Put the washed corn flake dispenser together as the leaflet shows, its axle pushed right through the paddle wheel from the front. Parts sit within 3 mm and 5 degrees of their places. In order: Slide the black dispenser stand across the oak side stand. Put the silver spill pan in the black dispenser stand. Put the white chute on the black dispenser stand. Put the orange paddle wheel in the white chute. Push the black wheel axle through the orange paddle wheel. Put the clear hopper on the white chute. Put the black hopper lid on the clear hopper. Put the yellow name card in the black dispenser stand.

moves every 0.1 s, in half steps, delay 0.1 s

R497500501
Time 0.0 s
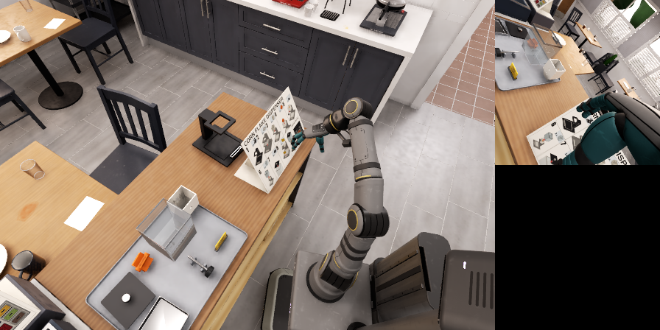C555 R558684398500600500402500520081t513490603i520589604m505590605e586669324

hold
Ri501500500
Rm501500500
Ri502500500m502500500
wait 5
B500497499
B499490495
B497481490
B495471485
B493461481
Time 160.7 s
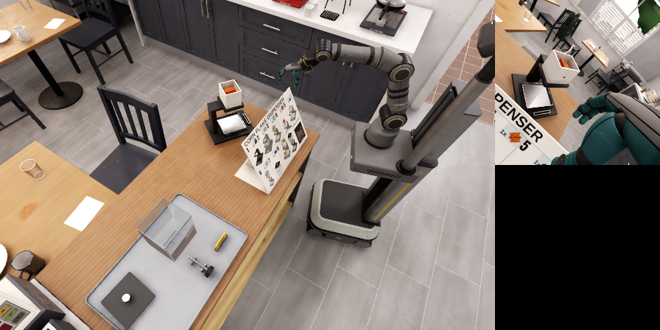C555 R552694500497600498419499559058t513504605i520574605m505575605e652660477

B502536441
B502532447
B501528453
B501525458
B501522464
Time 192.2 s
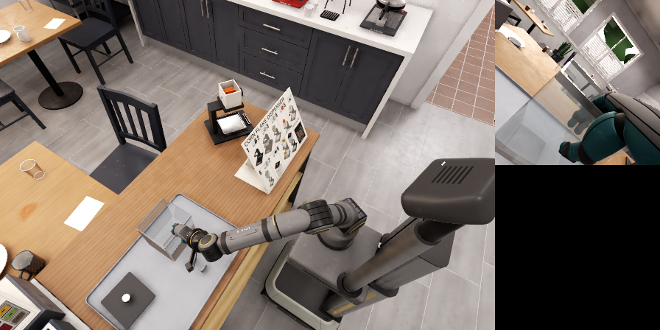C555 R447735337478596519426471561018t513523604i520553605m505554605e553677330

Rt500504500i500495500m500495500
Rt500504500i500495500m500495500
Rt500504500i500495500m500495500
Rt500504500i500494500m500495500
Rt500504500i500494500m500495500
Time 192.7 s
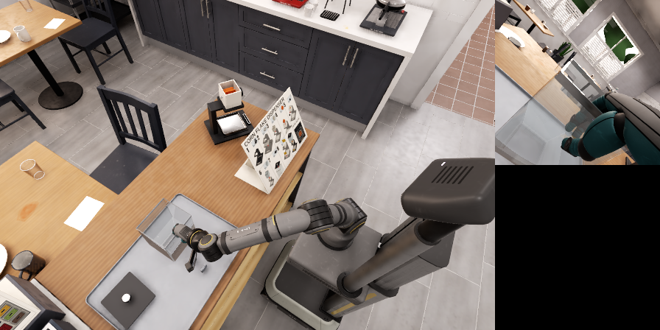C555 R447735337478596519426471561005t513529604i520546606m505547606e553677330

Rt500504500m500499500
R501496503499502502500i500498499
R501478503t500504499i499497499m500498499
R501456503501506503500t501507497i499496498m500496498
R502438501502508504500t501509497i499498499
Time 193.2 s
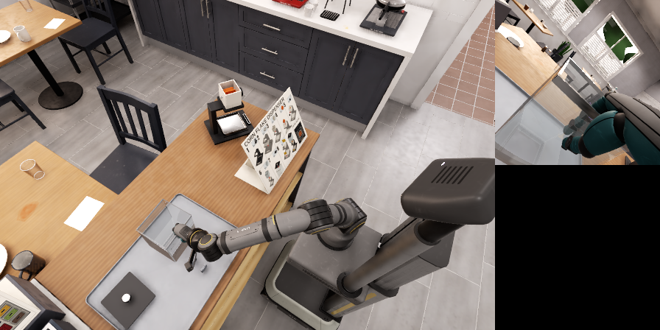C555 R447733337477596519427471562003t512527605i520541605m505543605e553676330

R503434499504510505500t502510497
R503450499504506505500i500501500
R502470501
hold
Rt505510497i501502500m499496498
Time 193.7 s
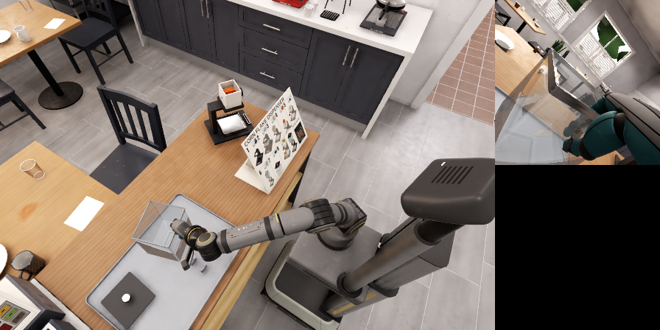C555 R447724337477595522430468564002t510528605i519540605m506544605e554676330

hold
hold
R512476518501504503500
R524454533501508503500
R536432550501510503500
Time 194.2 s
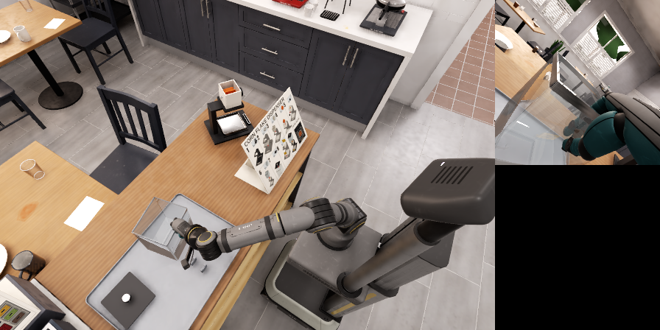C555 R448721339476595522431468565002t511527605i520540605m505544605e556674331

R544422557501512503500
R546418561501512503500
R546416561501512503500
R546416561502512501500
R545416563502514501500
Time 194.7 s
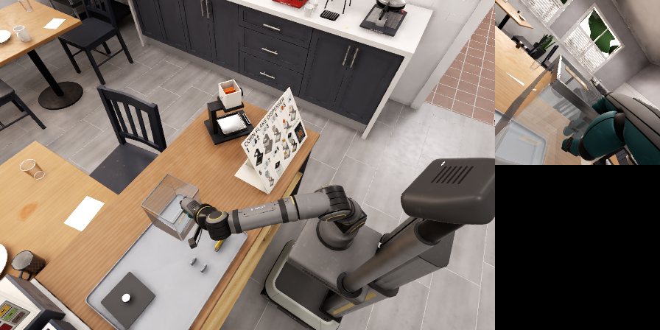C555 R458705351477594524437467571002t512527605i520541605m505543605e564666337

R545416563502514501500
R546416561501514503500
R547416562501512503500
R547416562501512503500
R546416564502512501500
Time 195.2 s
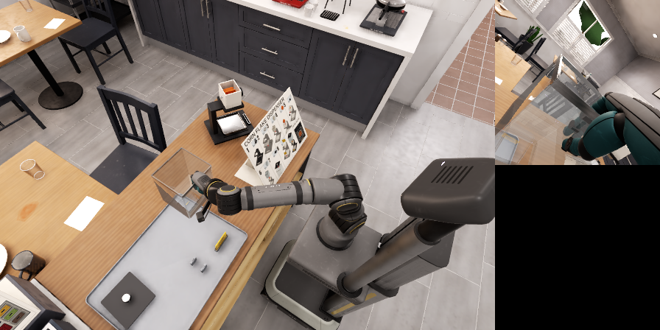C555 R468687364479594527445466576002t512527605i520541605m505543605e572662343

R546418564502514501500
R546416561502514501500
R546416561502514504500
R546416561502512504500
R546416561502512501500
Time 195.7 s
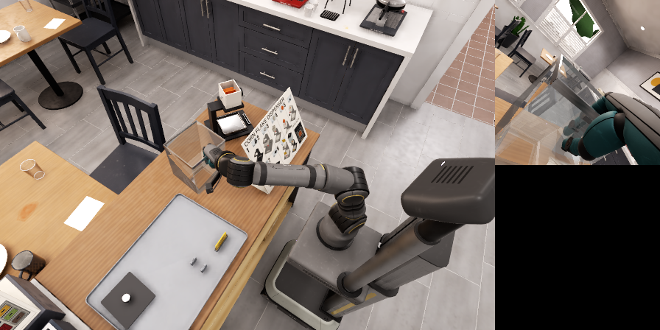C555 R477670377481594529453465581002t512527605i520541605m505543605e576660346

R546416564502512501500
R545418563502514501500
R545418563503514502500
R544420560502512501500
R541426554502512501500
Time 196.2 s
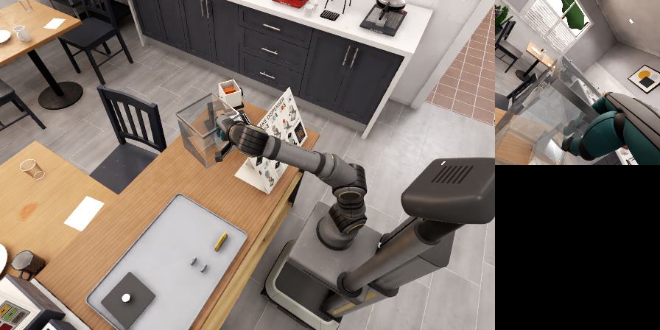C555 R487653390483594531460465585002t512527605i520541605m505543605e574660349

R534438546501510503500
R522460529
hold
hold
R501496503
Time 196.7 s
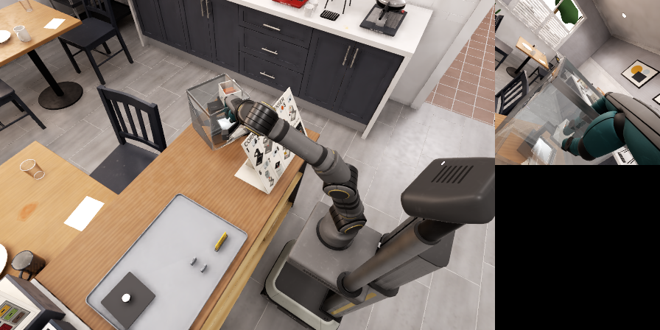C555 R492645395484593532464465586002t512527605i520541605m505543604e570662350

hold
hold
R501496503502500501500 B500498500
B500493500
B499484500
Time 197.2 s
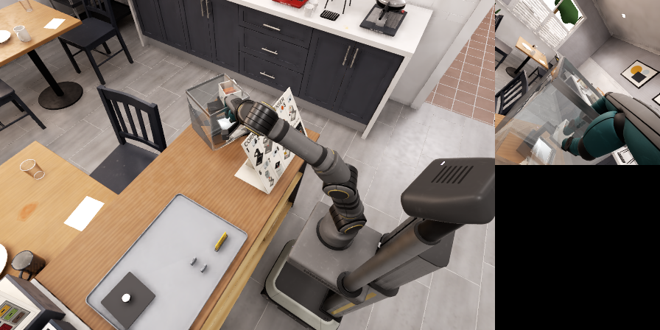C555 R492645396484593532464464586002t512527605i520541605m505543604e571662351

R504498505502500501500 B499475500
B499467500
R502498504 B498460500
B498453500
B498447501
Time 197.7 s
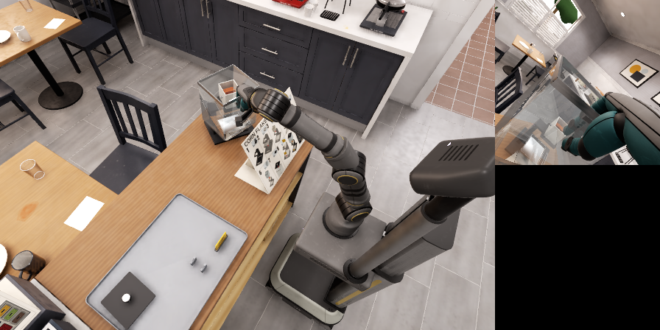C555 R503645411484593533464464586002t512527605i520542605m505543605e582661366

B498441501
B497436500
B497433500
B497431500
B497429500
